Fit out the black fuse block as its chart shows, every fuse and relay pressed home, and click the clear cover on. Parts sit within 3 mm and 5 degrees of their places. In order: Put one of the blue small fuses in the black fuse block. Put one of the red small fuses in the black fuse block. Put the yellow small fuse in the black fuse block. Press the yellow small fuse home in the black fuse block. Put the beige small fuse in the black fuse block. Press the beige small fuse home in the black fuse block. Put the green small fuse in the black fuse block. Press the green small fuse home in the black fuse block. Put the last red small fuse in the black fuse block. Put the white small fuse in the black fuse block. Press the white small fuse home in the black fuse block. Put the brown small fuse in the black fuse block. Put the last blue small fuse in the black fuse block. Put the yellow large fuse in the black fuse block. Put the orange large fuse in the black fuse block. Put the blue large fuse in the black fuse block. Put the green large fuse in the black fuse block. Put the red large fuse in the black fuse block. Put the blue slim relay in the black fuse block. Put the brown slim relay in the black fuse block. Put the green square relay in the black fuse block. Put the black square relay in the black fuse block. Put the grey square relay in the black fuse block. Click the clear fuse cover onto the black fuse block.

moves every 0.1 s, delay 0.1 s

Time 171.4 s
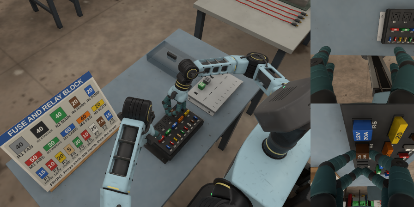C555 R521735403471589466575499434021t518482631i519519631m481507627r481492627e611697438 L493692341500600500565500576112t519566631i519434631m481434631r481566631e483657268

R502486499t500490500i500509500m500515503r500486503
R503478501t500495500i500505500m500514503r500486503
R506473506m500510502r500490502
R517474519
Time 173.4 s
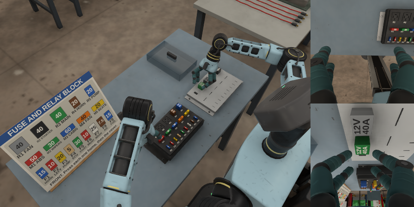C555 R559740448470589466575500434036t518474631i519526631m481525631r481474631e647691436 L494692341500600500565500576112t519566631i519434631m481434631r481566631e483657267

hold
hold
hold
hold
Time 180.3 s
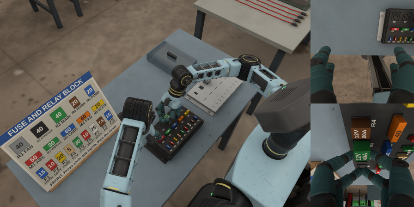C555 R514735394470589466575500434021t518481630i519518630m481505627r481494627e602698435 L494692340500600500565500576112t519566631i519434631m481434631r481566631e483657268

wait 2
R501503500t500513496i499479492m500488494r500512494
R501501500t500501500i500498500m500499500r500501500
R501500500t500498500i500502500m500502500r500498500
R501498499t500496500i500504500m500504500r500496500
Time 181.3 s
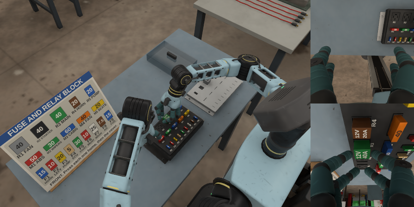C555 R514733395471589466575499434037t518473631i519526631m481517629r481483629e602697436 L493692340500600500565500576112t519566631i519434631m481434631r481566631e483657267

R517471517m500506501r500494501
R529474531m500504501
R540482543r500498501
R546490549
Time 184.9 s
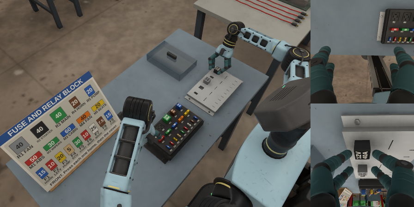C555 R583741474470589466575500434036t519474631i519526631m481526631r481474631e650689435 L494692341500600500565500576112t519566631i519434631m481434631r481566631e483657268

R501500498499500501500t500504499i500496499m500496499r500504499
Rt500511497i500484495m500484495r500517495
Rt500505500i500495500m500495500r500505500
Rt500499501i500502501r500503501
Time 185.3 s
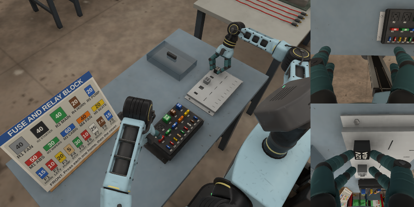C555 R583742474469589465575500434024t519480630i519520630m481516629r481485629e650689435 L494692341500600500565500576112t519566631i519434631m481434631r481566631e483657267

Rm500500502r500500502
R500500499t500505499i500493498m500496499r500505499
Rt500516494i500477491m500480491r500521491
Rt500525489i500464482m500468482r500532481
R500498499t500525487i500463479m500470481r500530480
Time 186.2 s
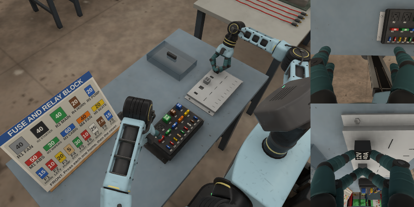C555 R583739474469589465575500434021t519482630i519520630m481505626r481495626e651688435 L494692341500600500565500576112t519566631i519434631m481434631r481566631e483657267

R492460489t500521491i500466482r500520487e500490501
R484454480
R473459468m500481488r500519488
R464469458
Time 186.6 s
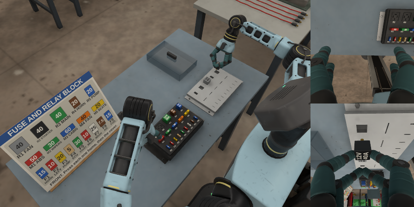C555 R580729471469589466575500433021t519482630i519520631m481506626r481495627e651685435 L494692341500600500565500576112t519566631i519434631m481434631r481566631e483657267

R458482452
R456490449t500520492i500467483m500481489
R455496448
R454498447
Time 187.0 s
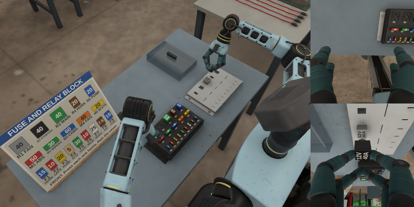C555 R566721455470589466575500434021t519482630i519520631m481506626r481495627e648686437 L494692341500600500565500576112t519566631i519434631m481434631r481566631e483657267

R454499447
R454500447500500500500m500482489r500518489
R455500447e466507508
R455499447
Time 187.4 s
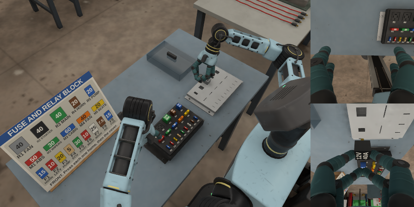C555 R551721437470589466575500434021t519482630i519520631m481506627r481495627e639689439 L494692341500600500565500576112t519566631i519434631m481434631r481566631e483657267

R455499447
R454499447
R454499447i500468484m500482490
R454500447
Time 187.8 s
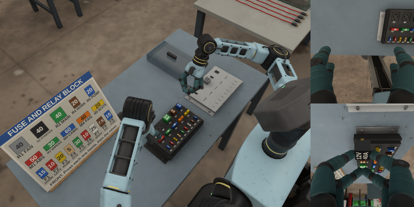C555 R536721420470589466575500434021t519482630i519520631m481506627r481495627e624691440 L494692341500600500565500576112t519566631i519434631m481434631r481566631e483657268

R455500447
R455500447
R455499447t499519493m500483490r500517490
R456500449
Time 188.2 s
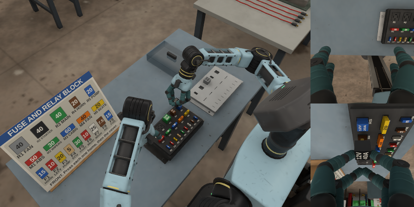C555 R523721405470589466575500434021t519482630i519520631m481506627r481495627e611692439 L494692341500600500565500576112t519566631i519434631m481434631r481566631e483657267

R461506454
R468511463
R479516475i500470485r500516490
R488518485500500501500t501518493m500484491r500516491
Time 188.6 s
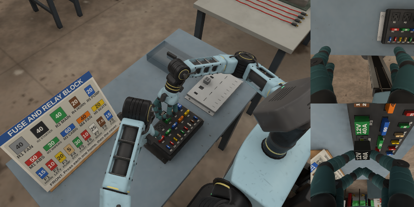C555 R508723388471589466575499434021t518482630i519519630m481506627r481495627e593693433 L493692340500600500565500576112t519566631i519434631m481434631r481566631e483657267

R496518493
R499514497i500471486m500485491r500515491
R501509499t500518493
Rm500485492
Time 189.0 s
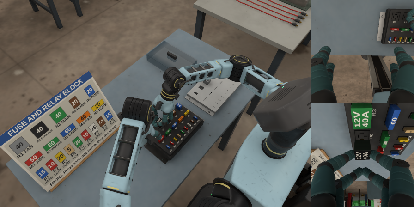C555 R506728385470589466575500434021t519482630i519519630m481506627r481495627e592695432 L494692340500600500565500576112t519566631i519434631m481434631r481566631e483657267

R501501500
hold
hold
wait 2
R502500501
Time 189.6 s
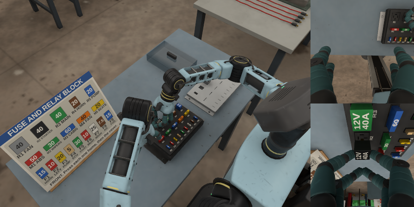C555 R506729385470589466575500434021t519482630i519519630m481506627r481495627e592696432 L493692340500600500565500576112t519566631i519434631m481434631r481566631e483657267

hold
hold
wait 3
R501501500
R501503500
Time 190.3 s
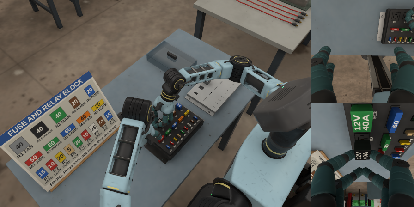C555 R506729386470589466575500434021t519482630i519519630m481506627r481495627e592696432 L493692340500600500565500576112t519566631i519434631m481434631r481566631e483657267

R502505500
R502506500
R502507500
R501507500
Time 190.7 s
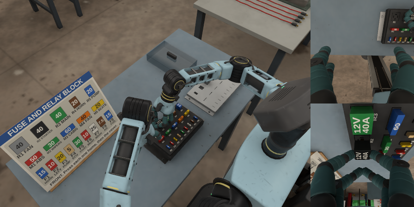C555 R506731386470589466575500434021t519482630i519519630m481506627r481495627e593697432 L494692340500600500565500576112t519566631i519434631m481434631r481566631e483657267

R501507500
R501507500
R501507500
R501508500
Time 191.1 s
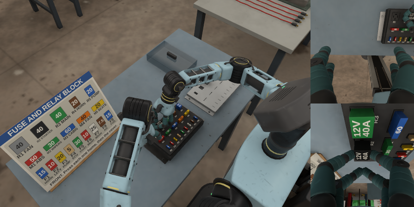C555 R506733386470589466575500434021t519482630i519519630m481506627r481495627e593697432 L494692340500600500565500576112t519566631i519434631m481434631r481566631e483657267

R501509500
R501510500
hold
hold
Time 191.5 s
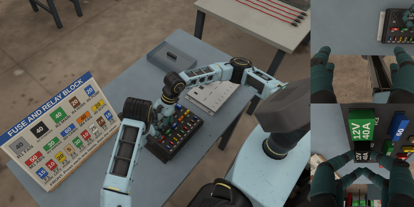C555 R506735386470589466575500434021t519482630i519519630m481506627r481495627e593698431 L494692340500600500565500576112t519566631i519434631m481434631r481566631e483657268

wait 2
R501502500t500510497i500483494m500492496r500509496
R501500500t500501500i500498500m500499500r500501500
R501499500t500498500i500502500m500502500r500498500
R501498500t500496500i500504500m500504500r500496500
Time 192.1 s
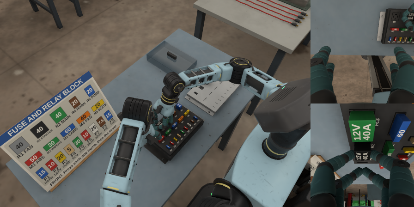C555 R506735386470589466575500434024t518480631i519521631m481507628r481494628e593698431 L493692340500600500565500576112t519566631i519434631m481434631r481566631e483657268

R501493499t500493500i500507500m500512501r500487501
R502487499t500492500i500507500m500514502r500485502
R504479501t500497500i500504500m500514503r500486503
R507474506i500500501m500510502r500490502
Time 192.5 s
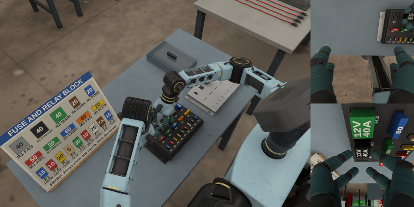C555 R506731386470589466575500434038t518473631i519528631m481519629r481481629e593697432 L493692340500600500565500576112t519566631i519434631m481434631r481566631e483657267

R518474519i500498500
R530477532m500503501r500496501
R540485544m500502501
R546492549
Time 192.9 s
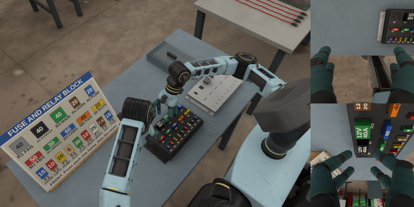C555 R513724395469589466575501434036t518474631i519526631m481525631r481475631e601694436 L493692340500600500565500576112t519566631i519434631m481434631r481566631e483657267

R548497551
R548499552
R548500552
R548500552
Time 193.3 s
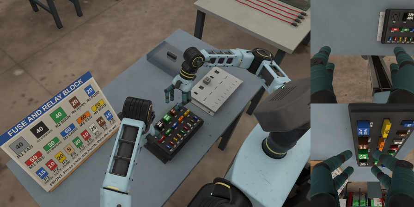C555 R527723410469589466575501434035t518474631i519526631m481526631r481474631e615693439 L494692340500600500565500576112t519566631i519434631m481434631r481566631e483657267

R549500552
R549500552
R549500552
R548500552
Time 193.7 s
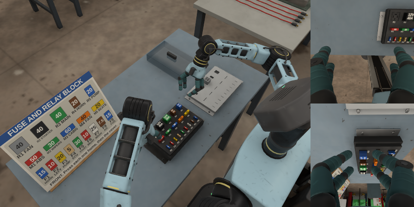C555 R544723430469589466575500434035t518474631i519526631m481526631r481474631e635690440 L494692341500600500565500576112t519566631i519434631m481434631r481566631e483657267

R548500552
R547502552
R545510549
R541521544
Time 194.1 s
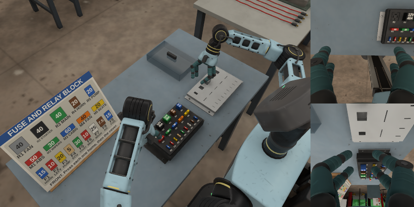C555 R557723445469589466575500434035t518474631i519526631m481526631r481474631e644688438 L494692341500600500565500576112t519566631i519434631m481434631r481566631e483657267

R530531532
R519537519
R510535509
R504529503
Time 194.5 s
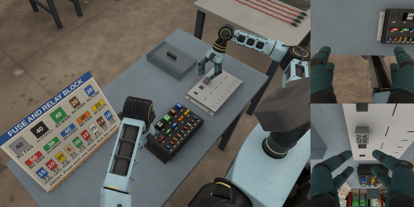C555 R567735456470589465575500434035t518474631i519526631m481526631r481474631e649688436 L494692341500600500565500576112t519566631i519434631m481434631r481566631e483657267

R502521500
R501515499
R501509499e500499500
hold
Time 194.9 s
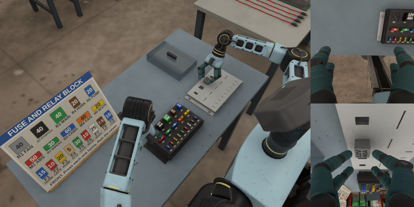C555 R567741457470589466575500434035t518474631i519526631m481526631r481474631e649689436 L494692341500600500565500576112t519566631i519434631m481434631r481566631e483657267

hold
hold
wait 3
R499499498
hold
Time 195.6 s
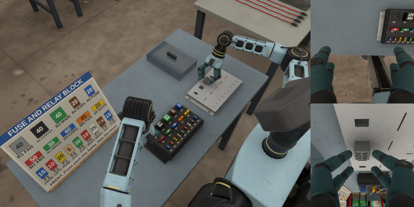C555 R567741457470589466575500434035t518474631i519526631m481526631r481474631e650689436 L494692341500600500565500576112t519566631i519434631m481434631r481566631e483657267

hold
R500499498
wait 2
R501500499t500505500i500494500m500494500r500506500
R501500499499500501500t500503500i500497499m500496499r500504499
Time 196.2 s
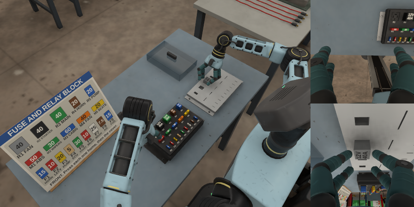C555 R567741456470589466575500434035t518474631i519526631m481526631r481474631e650689436 L494692341500600500565500576112t519566631i519434631m481434631r481566631e483657267

Rt500510497i500484495m500483495r500516495
R501500499t500504500i500496500m500495500r500505500
Rt500500501i500501501m500497501
Rt500497501i500504501m500500502r500500502
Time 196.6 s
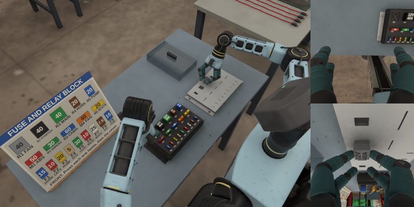C555 R567742456469588465575500434024t518479630i519520630m481515629r481485629e650689436 L494692341500600500565500576112t519566631i519434631m481434631r481566631e483657267

Rt500506498i500489497m500491497r500508497
Rt500518493i500473489m500476488r500524488
R500499499t500526488i500462479m500466478r500534479
R500498499m500473483r500527483
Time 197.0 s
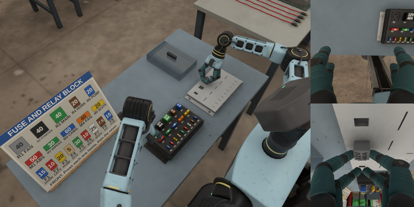C555 R567742456469588465575500434022t518480630i519519630m481505626r481494626e650689436 L494692341500600500565500576112t519566631i519434631m481434631r481566631e483657267

R500493499t500525489i500464479
R500487499
R500479498
R498471496
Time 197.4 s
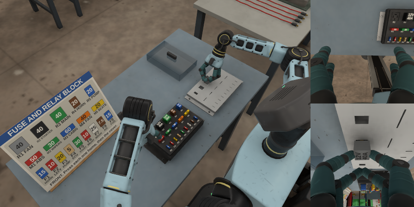C555 R567738456469588465575500434021t518481630i519519630m481505626r481495626e650688436 L494692341500600500565500576112t519566631i519434631m481434631r481566631e483657267

R492461489
R483455480
R473459468
R465469458
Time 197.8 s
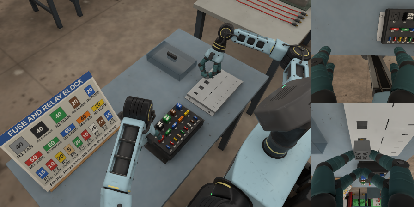C555 R562725451469589465575500434021t518481630i519519630m481505626r481495626e648687437 L494692341500600500565500576112t519566631i519434631m481434631r481566631e483657267

R459481452
R456490449500500500500
R455496448500500500500
R455499448
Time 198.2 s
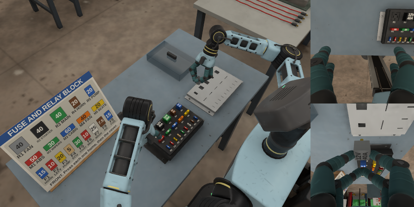C555 R548721435470589466575500434021t518481630i519519630m481505626r481495626e638689439 L494692341500600500565500576112t519566631i519434631m481434631r481566631e483657268

R455499448e459507505
R455499448e457504504
R456499447e452505501
R456499447e449506498
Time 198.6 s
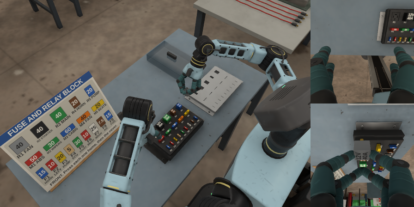C555 R535721420470589466575500434021t518481630i519519630m481505626r481495626e628690440 L494692341500600500565500576112t519566631i519434631m481434631r481566631e483657267

R456499448e448504495
R455499448
R455500448
R455499448
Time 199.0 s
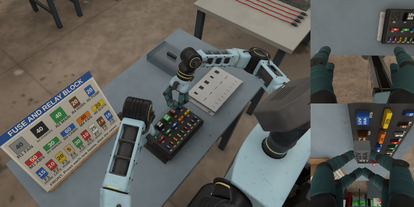C555 R520721402470589466575500434021t518481630i519519630m481505626r481495626e611692439 L494692341500600500565500576112t519566631i519434631m481434631r481566631e483657267

R455500448
R456501449
R462506455
R469511463
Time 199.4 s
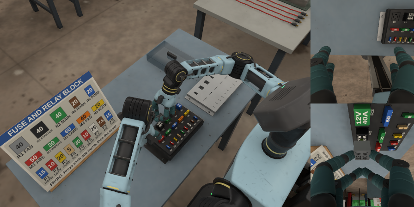C555 R505721385470589465575499434021t518481630i519519630m481505626r481495626e593692433 L493692340500600500565500576112t519566631i519434631m481434631r481566631e483657267

R480516476
R489519486
R495517494
R499514498501500500500
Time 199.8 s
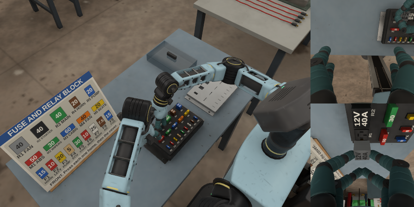C555 R498726377470589466575500434021t518481630i519519630m481505626r481495626e584693427 L493692340500600500565500576112t519566631i519434631m481434631r481566631e483657267

hold
hold
R501501500
hold
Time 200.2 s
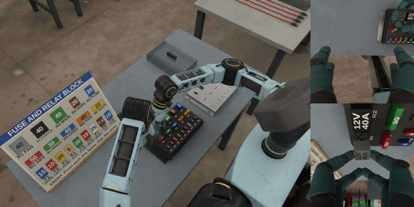C555 R498729377470589466575500434021t518481630i519519630m481505626r481495626e583694426 L493692340500600500565500576112t519566631i519434631m481434631r481566631e483657267

hold
hold
Rt500523490i500463478
hold
R503499501
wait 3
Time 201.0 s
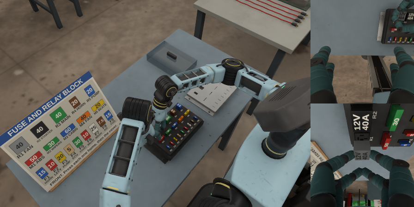C555 R498729377470589466575500434021t518481630i519519630m481505626r481495626e583694426 L493692340500600500565500576112t519566631i519434631m481434631r481566631e483657267

hold
R501500500
R502502500499500500500
R502504500
R502505500
R501506500
